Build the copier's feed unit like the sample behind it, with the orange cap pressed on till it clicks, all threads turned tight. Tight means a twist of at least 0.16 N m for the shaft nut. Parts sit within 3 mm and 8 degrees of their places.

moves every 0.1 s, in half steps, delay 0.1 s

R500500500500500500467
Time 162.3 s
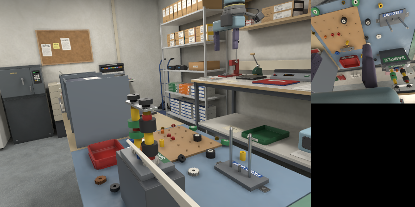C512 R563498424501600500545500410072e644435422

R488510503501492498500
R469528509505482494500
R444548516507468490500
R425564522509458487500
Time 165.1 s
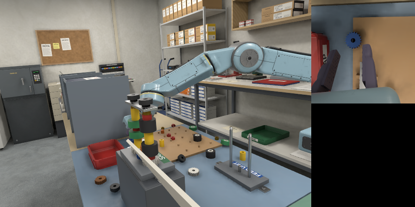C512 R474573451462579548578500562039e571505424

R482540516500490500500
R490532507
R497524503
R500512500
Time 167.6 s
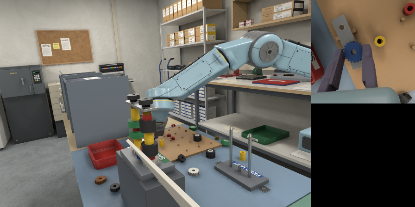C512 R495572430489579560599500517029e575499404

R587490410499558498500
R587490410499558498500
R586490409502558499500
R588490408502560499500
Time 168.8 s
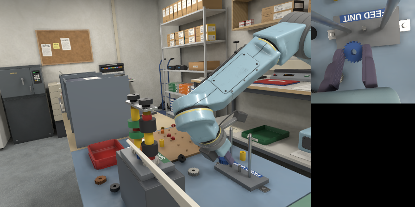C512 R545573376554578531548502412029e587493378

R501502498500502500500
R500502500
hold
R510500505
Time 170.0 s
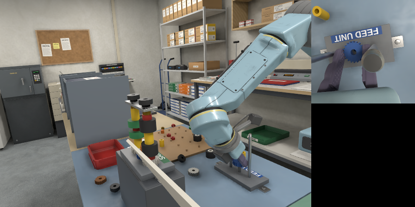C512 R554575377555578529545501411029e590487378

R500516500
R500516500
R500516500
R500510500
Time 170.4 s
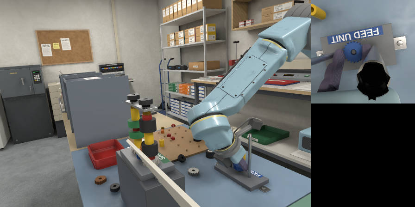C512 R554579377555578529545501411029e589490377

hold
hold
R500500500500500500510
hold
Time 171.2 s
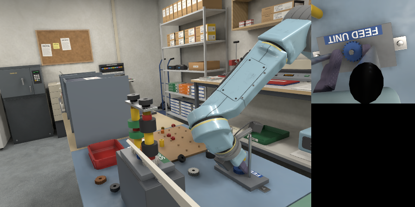C512 R554580377555578528545501411034e589490377

hold
hold
hold
R493490496
R483482490
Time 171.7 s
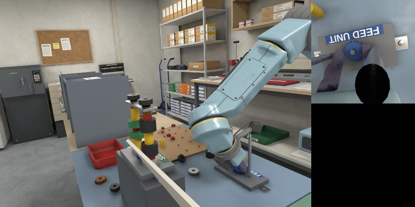C512 R554580377555579529545502411031e589490377

R471474487
R467470493499494498500
R464476525499478498500
R463488561500462500490
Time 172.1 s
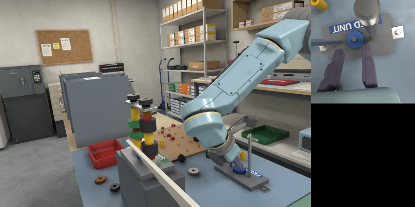C512 R549574375554579529546501411030e588491378

R461494588502448499500
R460496599502440499500
R457498604502438499500
R458496606500438500500
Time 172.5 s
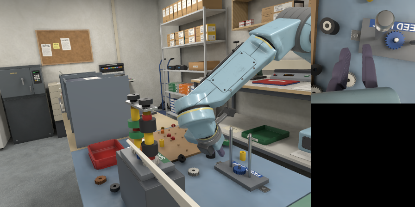C512 R541573392541578547574501433020e587489382

R456496606500438500500
R458496606502438499500
R456498606502436499500
R456498606501436502500
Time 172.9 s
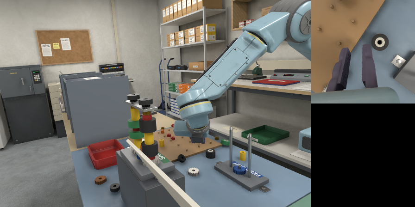C512 R530572418514577562598500478020e587481392

R454496607501438502500
R453496605500438500500
R453496605500438500500
R454496607501438502500
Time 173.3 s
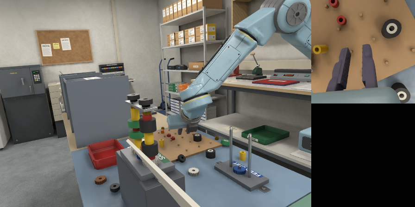C512 R521571438488577562598500519020e587476401

R453496603501438502500
R456498598501440502500
R463498581499452502500
R474498560499464502500
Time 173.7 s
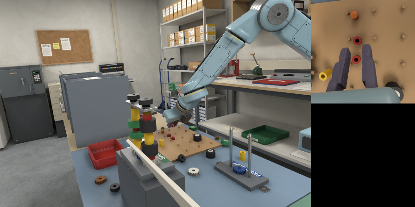C512 R512571460462577552580499560020e586474416

R484498532500480500500
R495500510500494500500
hold
R500500500
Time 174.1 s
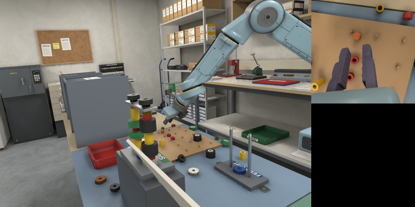C512 R508570468454577544569500573020e586474424

R497502503500498500500
R484512511500488500500
R472524518500478500500
R470534519500478500500
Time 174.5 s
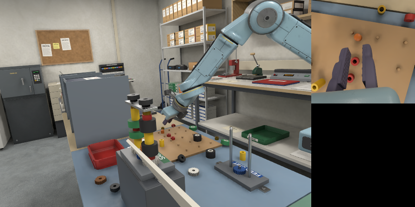C512 R506572470451577541564500576020e584477427

R475538515500482500500
R486534508499488498500
R495526504
hold
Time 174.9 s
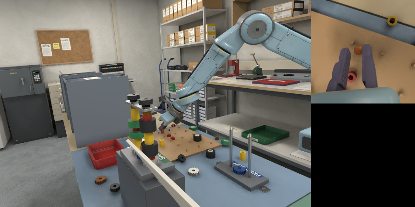C512 R501580473448578535555499583020e580483430

hold
R501500502
hold
R499502498500500500479
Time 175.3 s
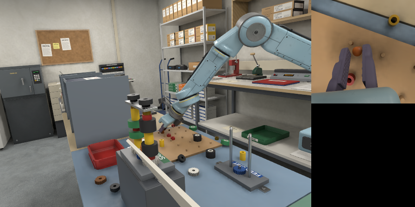C512 R501580473447577535555500583020e580483429

hold
hold
hold
hold
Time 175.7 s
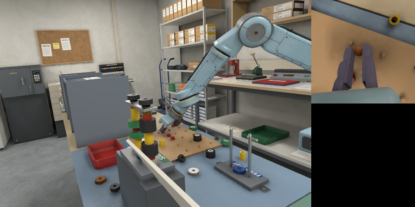C512 R501581473447577535555500583013e580484428

hold
hold
hold
R501476496500504500500
R504456486500508500500
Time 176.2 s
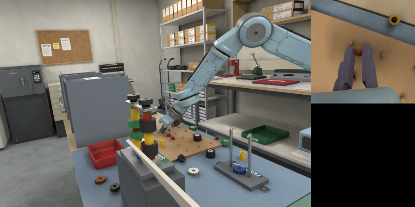C512 R501580472448578535556499583013e581482430

R512460457500524500500
R520482424500542500500
R524494402500554500500
R529494398500560500500
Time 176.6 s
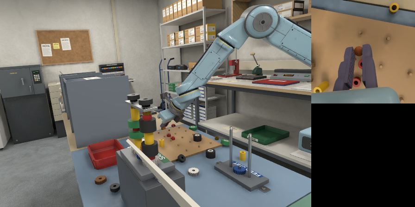C512 R504574464454577544569500573013e584477425

R528496396499560498500
R527498392499560498500
R528498394499560498500
R532496395499560498500
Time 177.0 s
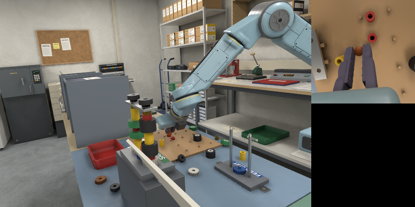C512 R509572442477578559593500536013e583480408

R537498398499560498500
R543498402502560499500
R550500406501560498500
R555502411499558498500
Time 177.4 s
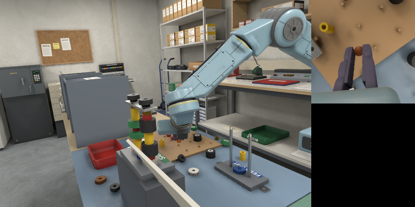C512 R517572419505578563600500492013e583487394

R559502414499560498500
R563502415499560498500
R566504418499560498500
R565502421499560498500
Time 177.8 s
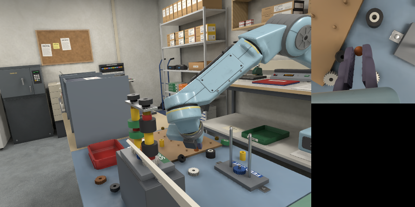C512 R530572400532578554587499450013e583492386

R563502421499560498500
R559502425499556498500
R549502438499546498500
R535502456499534498500
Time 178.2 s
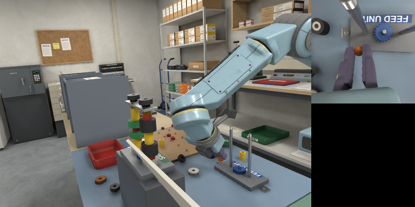C512 R545572381554577533555498416013e586492381

R519502480500518500500
R505500494500506500500
hold
hold
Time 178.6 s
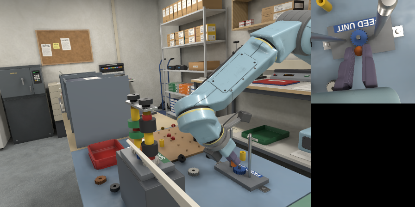C512 R548573376558577527544498410013e586491381

hold
hold
R510502505
R520502511502500501500
R524500512
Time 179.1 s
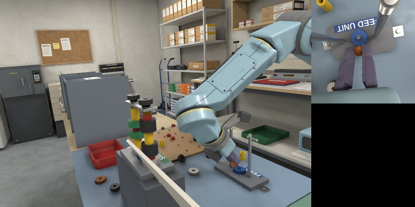C512 R549573377558577527544498410013e587491381

R522502510
R515508508
R506514505
R502516501
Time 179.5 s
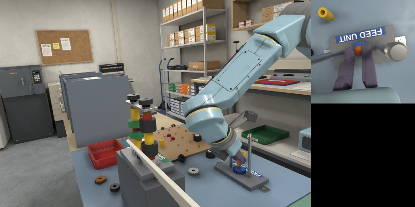C512 R553574379557577528544499410013e589488381

R500516500
R500516500
R501516502
R502518501
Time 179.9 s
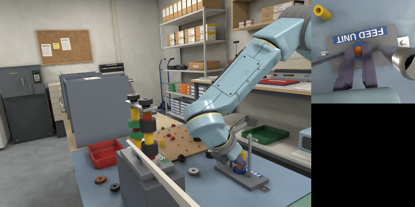C512 R553577379558577528544499410013e588489381

R502522501
hold
hold
R502516501
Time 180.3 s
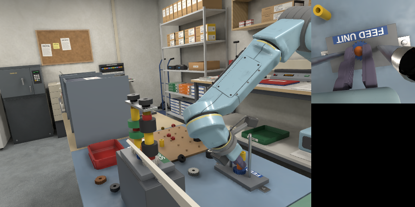C512 R553577379558577528544500410013e588490380

R502510501
R502504501
R501498502
R501496502500500500500
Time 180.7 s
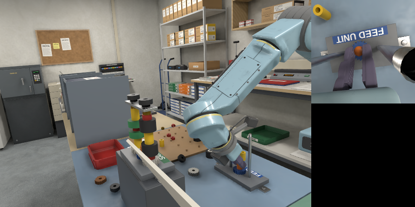C512 R553577379557577528544500410013e588489381

hold
hold
R501498502
R501500502500500500510
R501500502500500500505
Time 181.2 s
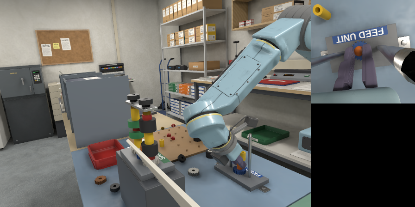C512 R553577379557577528544499410013e588489381

hold
hold
hold
hold
R489484497
